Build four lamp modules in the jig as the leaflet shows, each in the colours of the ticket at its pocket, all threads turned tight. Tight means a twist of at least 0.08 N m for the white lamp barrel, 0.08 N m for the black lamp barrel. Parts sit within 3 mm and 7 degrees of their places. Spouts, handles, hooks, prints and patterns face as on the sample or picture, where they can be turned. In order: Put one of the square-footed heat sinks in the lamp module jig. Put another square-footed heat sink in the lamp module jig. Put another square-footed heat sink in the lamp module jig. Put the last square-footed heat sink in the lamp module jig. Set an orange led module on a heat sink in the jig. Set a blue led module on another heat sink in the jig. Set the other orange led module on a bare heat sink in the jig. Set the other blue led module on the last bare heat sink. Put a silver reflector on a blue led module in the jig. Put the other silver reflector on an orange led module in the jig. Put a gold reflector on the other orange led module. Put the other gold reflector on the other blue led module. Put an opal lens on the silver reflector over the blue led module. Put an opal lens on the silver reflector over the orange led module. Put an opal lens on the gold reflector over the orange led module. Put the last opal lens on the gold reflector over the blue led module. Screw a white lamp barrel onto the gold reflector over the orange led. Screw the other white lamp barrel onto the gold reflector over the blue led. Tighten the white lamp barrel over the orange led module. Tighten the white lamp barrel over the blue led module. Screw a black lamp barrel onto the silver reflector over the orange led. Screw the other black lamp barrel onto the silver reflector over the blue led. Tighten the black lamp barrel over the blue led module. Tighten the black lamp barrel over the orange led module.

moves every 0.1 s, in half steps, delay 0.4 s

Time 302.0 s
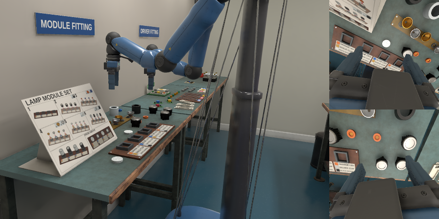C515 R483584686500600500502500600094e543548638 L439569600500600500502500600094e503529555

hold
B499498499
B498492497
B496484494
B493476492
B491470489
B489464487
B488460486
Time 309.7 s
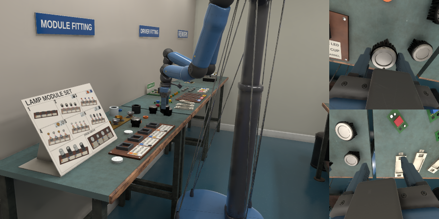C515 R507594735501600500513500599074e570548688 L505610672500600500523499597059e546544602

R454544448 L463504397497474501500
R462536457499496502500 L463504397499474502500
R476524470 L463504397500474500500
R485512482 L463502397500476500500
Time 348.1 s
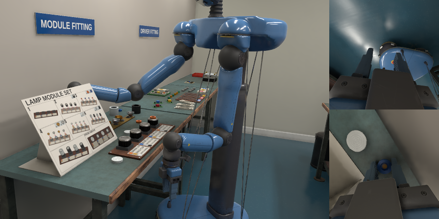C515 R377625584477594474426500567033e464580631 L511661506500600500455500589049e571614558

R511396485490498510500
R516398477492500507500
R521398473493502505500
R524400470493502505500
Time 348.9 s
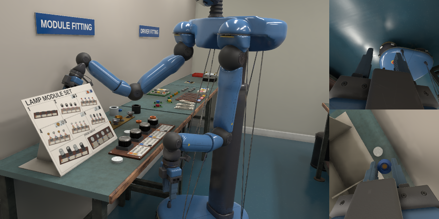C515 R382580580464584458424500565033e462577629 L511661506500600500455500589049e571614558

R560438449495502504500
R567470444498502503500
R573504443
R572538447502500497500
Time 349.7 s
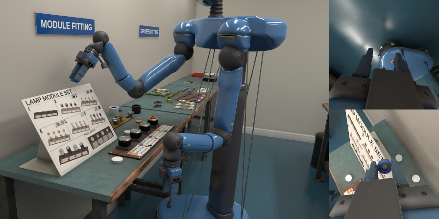C515 R405557560458578453425500567033e470576614 L511661506500600500455500589049e571614558

R558582464510500490500
R556584468511500488500
R556584468513500489500
R556584468513500489500
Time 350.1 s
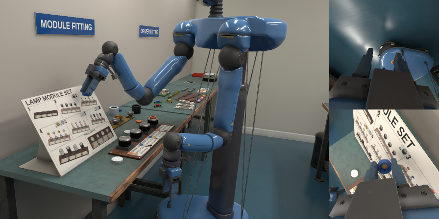C515 R419573550462583458426500567033e481584611 L511661506500600500455500589049e571614558

R553580468511500488500
R547572472510500490500
R539558476509500492500
R528542484506500494500
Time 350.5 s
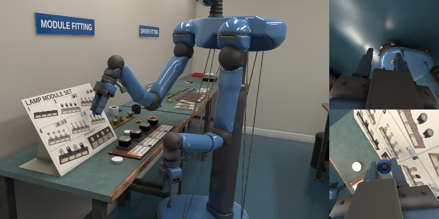C515 R432591543469589467426500567033e490590610 L511661506500600500455500589049e571614558

R517524491502500497500
R508510498
hold
R500498500
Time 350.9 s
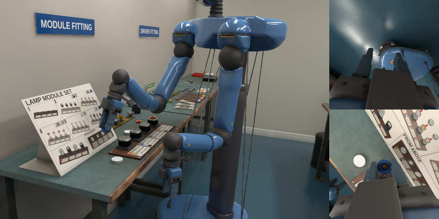C515 R441606537476593474426500568033e495592609 L511661506500600500455500589049e571614558

hold
R500498500 L500498500
R500494500 L500492500
R500484500e498484499 L500484500e500486500
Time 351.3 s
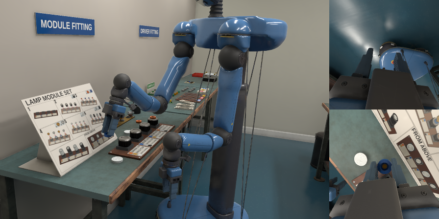C515 R443608536477594474426500568033e496592609 L511661506500600500455500589049e571614558

R500472500e500472500 L500474500e500472500
R500464500e500462500 L502464501e502462501
R501456503e498458499 L502456501e500460500
R501448503e498456496 L500448500e498458499
R500450500e498456496 L500450500e498460499
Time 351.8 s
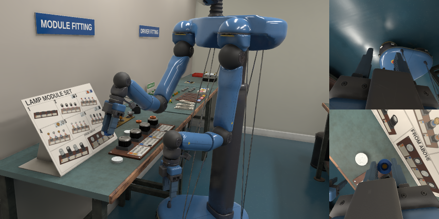C515 R443605536477594474426500568033e495589609 L511657506500600500455500589049e571611558

R500456500e499458497 L500458500e500460500
R500460500e500460500 L500460500e500460500
R500460500e500460500 L500458500e500460500
R500462500e500460500 L500460500e500460500
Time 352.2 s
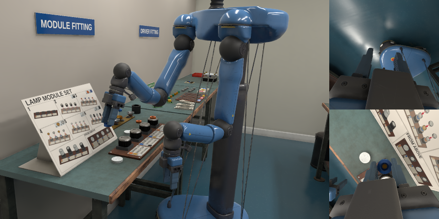C515 R443594536477594474426500568033e495579609 L511647506500600500455500589049e571602558

R502460501e500460500 L500462500e500460500
R502462501e500460500 L500462500e500460500
R500460500e500460500 L500460500e500460500
R500462500e500460500 L500462500e500460500
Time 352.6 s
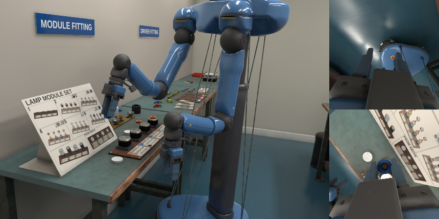C515 R443586536477594474426500568033e495570609 L511638506500600500455500589049e571593558

R500460500e500460500 L500460500e500460500
R500460500e500460500 L502458501e500460500
R500458500e500460500 L502460501e500460500
R500458500e500458500 L499460502e500460500
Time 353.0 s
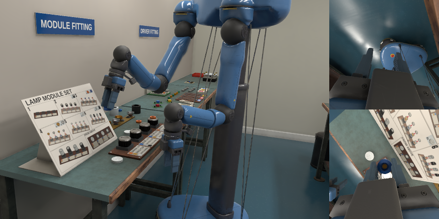C515 R443577536477594474426500568033e495562609 L511629506500600500455500589049e571584558

R502458501e500458500 L499458502e500458500
R502458501e500458500 L500458500e500458500
R500460500e500458500 L500460500e500458500
R500462500e500458500 L500462500e500458500
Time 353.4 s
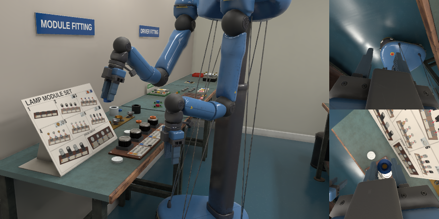C515 R443568536477594474426500568033e495553609 L511620506500600500455500589049e571576558

R500468500e501462503 L500468500e502458501
R500478500e502470504 L502478501e502468501
R499488502 L502488501e502484501
hold
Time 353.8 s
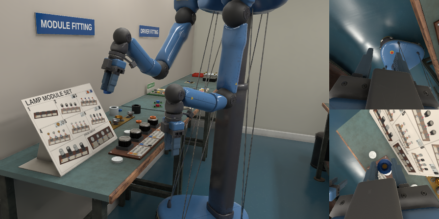C515 R443559536477594474426500568033e495543609 L511612506500600500455500589049e571566558

hold
hold
hold
L500498500
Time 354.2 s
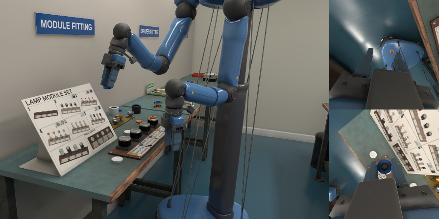C515 R443556536477594474426500568033e496540609 L511609506500600500455500589049e571562558

B500500496
B500501486
B501501472
B501502458
R499500502 B501502447
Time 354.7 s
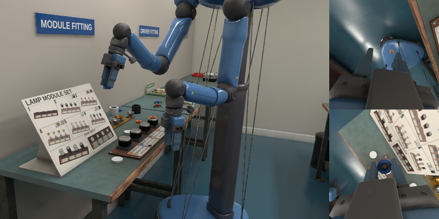C515 R442556536477594474426500568033e495540610 L511609506500600500455500589049e571562558

B502502438
B502502432
B502503428
B502503428
